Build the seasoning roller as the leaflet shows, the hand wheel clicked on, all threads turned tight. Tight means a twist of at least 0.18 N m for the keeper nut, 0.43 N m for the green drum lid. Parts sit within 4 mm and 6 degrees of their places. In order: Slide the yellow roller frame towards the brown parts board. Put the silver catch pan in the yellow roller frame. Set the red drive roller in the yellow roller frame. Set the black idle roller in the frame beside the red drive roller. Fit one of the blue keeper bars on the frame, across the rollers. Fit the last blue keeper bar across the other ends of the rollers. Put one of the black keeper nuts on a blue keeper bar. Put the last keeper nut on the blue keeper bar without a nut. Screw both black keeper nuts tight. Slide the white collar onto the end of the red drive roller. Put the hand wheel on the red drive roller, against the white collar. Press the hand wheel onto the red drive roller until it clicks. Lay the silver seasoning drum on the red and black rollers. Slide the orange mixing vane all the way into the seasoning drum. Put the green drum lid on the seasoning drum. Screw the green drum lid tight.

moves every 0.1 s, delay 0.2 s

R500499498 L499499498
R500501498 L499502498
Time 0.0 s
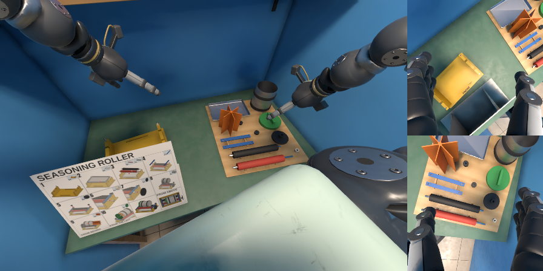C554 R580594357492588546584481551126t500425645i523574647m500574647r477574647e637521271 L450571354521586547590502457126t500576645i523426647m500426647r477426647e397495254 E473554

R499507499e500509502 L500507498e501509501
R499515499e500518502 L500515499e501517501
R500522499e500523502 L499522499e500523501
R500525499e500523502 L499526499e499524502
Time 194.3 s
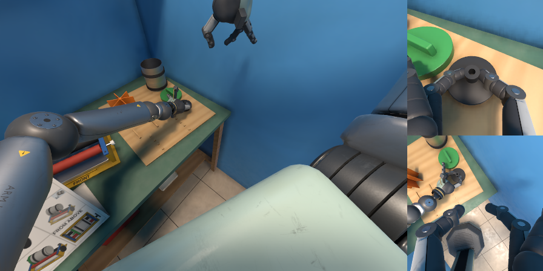C554 R516547376484588544594500533033t500474645i523602629m500524647r477602630e594492316 L477639408525554580595503468015t500512644i523403634m500480646r477401633e426559293 E473554

Lt500464475i500506504r500507505
Li500507504r500506504
hold
L500497498i500506503r500504502
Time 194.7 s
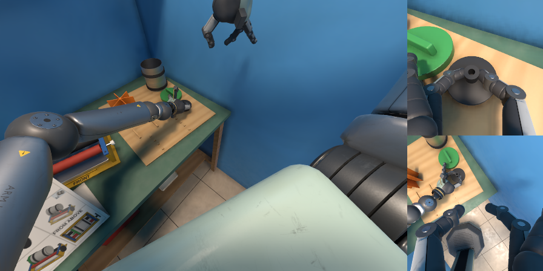C554 R516547376484588545594500533033t500474645i523602629m500524647r477602630e594492316 L477639408525554580595504468015t500511644i523410639m500479646r477409639e426559293 E473554

L500484498i500506503r500504503
L499467498500500499500t500466477i500506503m500552461r500505503
L498450492497498495500t500471482i500506503m500547469r500504502
L496444483494495490500t500476487i500505502m500541477r500501500
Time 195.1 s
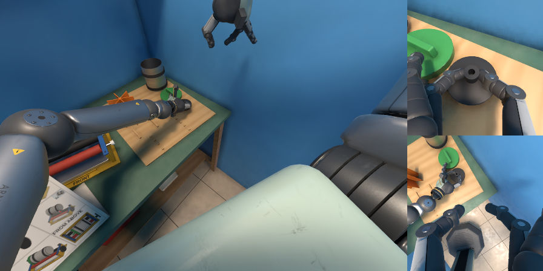C554 R516547376484588544594500533033t500474645i523602629m500524647r477602630e594492316 L477637408525554580595504468015t500511644i523417643m500479646r477413641e425557293 E473554

L494445469490490483500t500472484m500545472r500501500
L491454457485485476500t500469480i500501500m500550466r500502501
L488459449482483472500t500465476m500553460r500503501
L485465446481482472500t500464475m500554458r500503501e458483471
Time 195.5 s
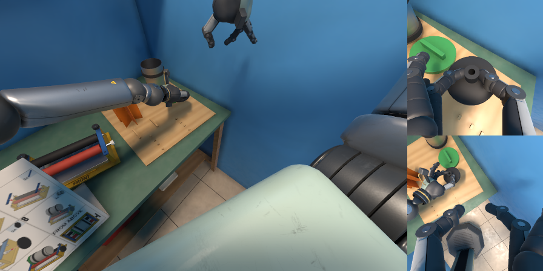C554 R516547376484588544594501533033t500474645i523602629m500524647r477602630e594492316 L475613398527558577596482479015t500512644i523424646m500479646r477417643e414541289 E473554

L481471445480480473500r500503501
L478476443478478472500r500503501
L472483445476476471500
L465490449474474471500
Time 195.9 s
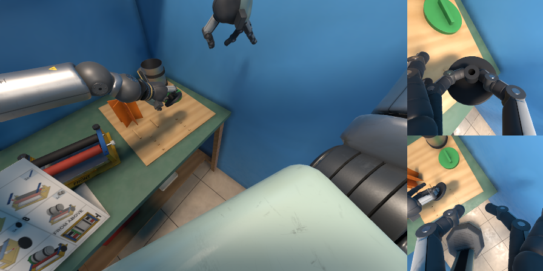C554 R516547376484588544594501533033t500474645i523602629m500524647r477602630e595492316 L468600375533566568580443517015t500512644i523423645m500479646r477421644e395534275 E473554

L458499454472472471500
L455508463472471473500
L451518472471470475500e479514470
L448526479471470476500e485514476
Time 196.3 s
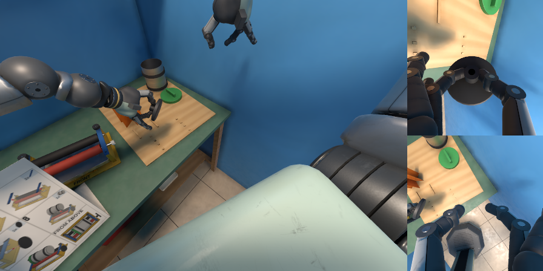C554 R516547376484588544594501533033t500474645i523602629m500524647r477602630e595492316 L453597355538574555535433565015t500512644i523423645m500479646r477422645e379536259 E473554

L447533486472470479500e490517484
L448538491473471482500
L452542494474473484500
L457543495477475487500
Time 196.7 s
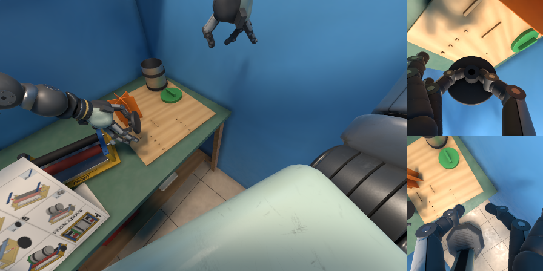C554 R516547376484588545594500533033t500474645i523602629m500524647r477602630e595492316 L433607347543580543486459590015t500512644i523423645m500479646r477422645e372542247 E473554

L470538495484482491500
L480530494490489495500
L490516495495495499500
L498504498
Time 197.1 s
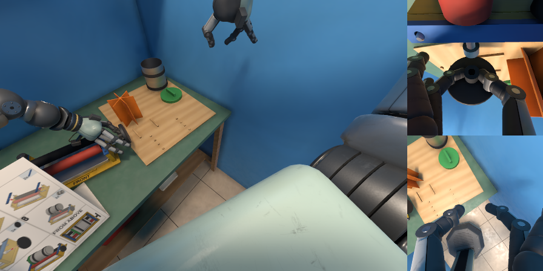C554 R516546376484588545594500533033t500474645i523602629m500524647r477602630e595492316 L415627344547583531448498585015t500512644i523423645m500479646r477422645e372550247 E473554

hold
L501499499500500500500
hold
L499498499
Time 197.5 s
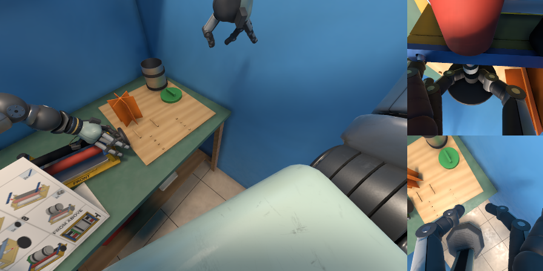C554 R516546376484588545594500533033t500474645i523602629m500524647r477602630e595492316 L413630344546584530445500584015t500512644i523423645m500479646r477422645e372552248 E473554

L496498496
L492497493501499500500
L491497492
L493498493
